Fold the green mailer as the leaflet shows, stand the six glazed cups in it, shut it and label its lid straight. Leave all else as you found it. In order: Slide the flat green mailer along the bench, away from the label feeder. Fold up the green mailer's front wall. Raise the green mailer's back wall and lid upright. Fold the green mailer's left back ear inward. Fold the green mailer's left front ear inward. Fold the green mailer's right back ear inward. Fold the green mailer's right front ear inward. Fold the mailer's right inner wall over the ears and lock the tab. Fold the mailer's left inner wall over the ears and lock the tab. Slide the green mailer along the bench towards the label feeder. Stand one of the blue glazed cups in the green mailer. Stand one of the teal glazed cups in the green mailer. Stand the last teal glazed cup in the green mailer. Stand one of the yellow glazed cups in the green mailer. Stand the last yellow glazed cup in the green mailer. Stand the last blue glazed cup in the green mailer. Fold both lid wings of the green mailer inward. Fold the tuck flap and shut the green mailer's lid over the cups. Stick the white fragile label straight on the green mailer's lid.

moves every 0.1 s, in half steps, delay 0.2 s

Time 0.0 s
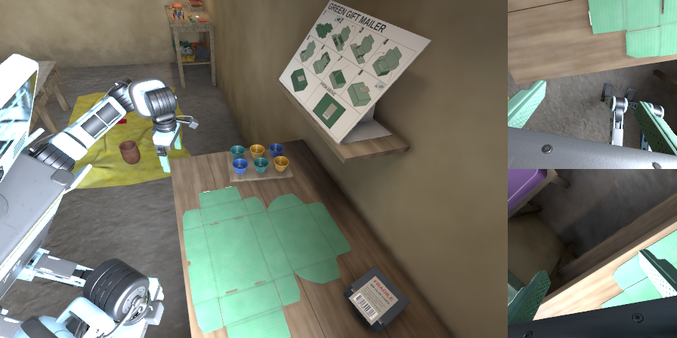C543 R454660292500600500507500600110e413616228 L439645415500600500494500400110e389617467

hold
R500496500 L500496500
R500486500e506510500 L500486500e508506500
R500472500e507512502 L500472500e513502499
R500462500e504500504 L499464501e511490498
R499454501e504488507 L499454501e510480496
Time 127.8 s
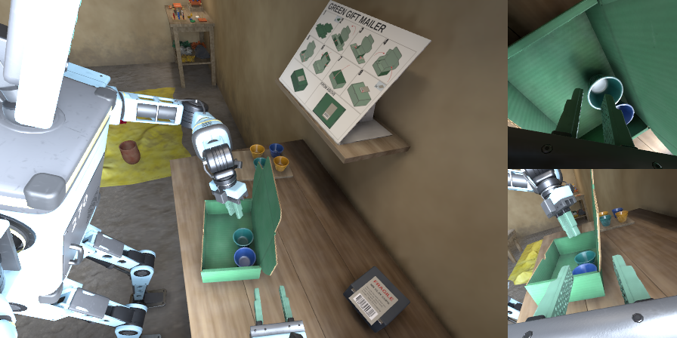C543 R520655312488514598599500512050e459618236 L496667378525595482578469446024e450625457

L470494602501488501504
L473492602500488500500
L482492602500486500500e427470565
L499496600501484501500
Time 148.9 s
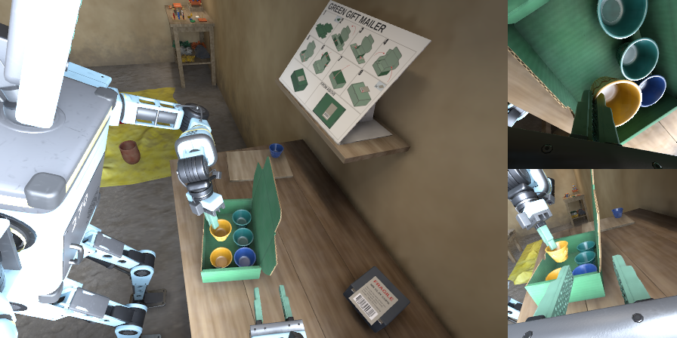C543 R520655312488514598599500512050e459618236 L481672366525595481576469443003e452628451

L501538501500500497511
L500516500
L499506501500500500500
L500500500
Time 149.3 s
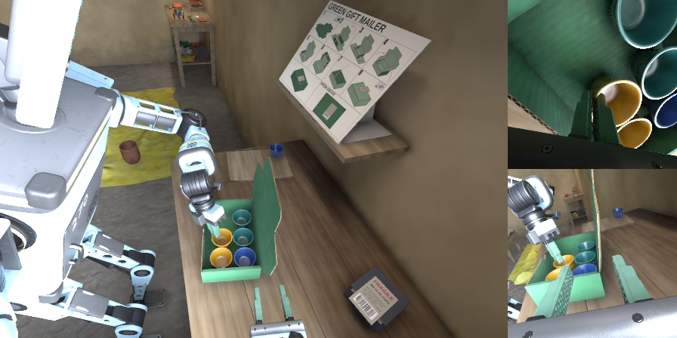C543 R520655312488514598599500512050e459618236 L481685366525595482576469443004e449635451

L500494500
L497476503
L496452504
L501426504500500500503
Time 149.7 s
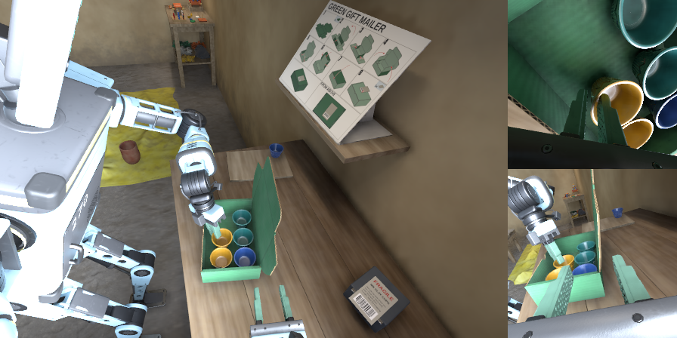C543 R520655312488514598599500512050e459618236 L481684366525595482576469443014e449635451

L508412512500500500506
L507438547500496500500
L507472585500490500503
L507492604501488501500
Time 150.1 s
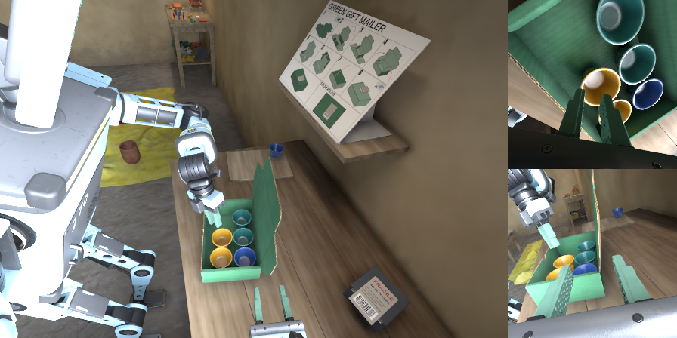C543 R520655312488514598599500512050e459618236 L482669369525595481576468443020e451628453

L507494607501488501504
L507494604500488500500
L507492604500488500503
L509492602500490500500
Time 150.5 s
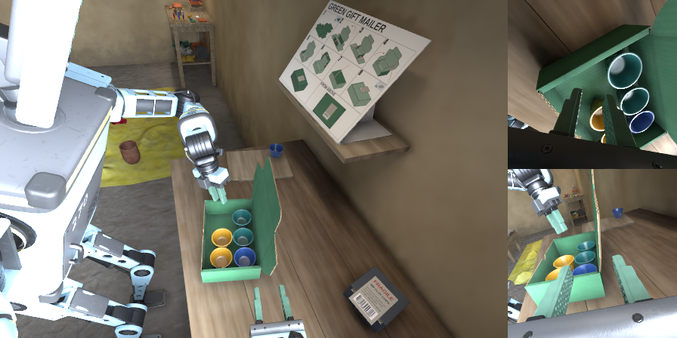C543 R520655312488514598599500512050e459618236 L483666391526595484581469450027e442624469

L513494604500488500500e436468557
L521496602501486501500
L531496598501484501500
L543498593500482500500
